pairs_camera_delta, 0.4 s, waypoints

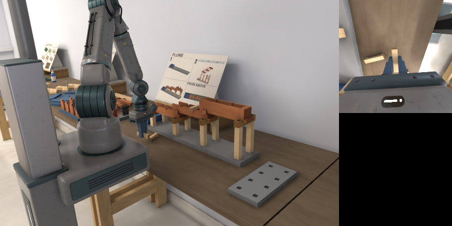R -122 98 1288, 5 95 32, -62 28 -73, 13. Base. Camera 548, -5 -95 -32

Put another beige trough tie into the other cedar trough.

position x=+51 y=-91 z=+34 rotation rx=-1.5 ry=-32.1 rz=-11.0 grip=-7 | base forward=+0 left=+0 turn_left=+0.0
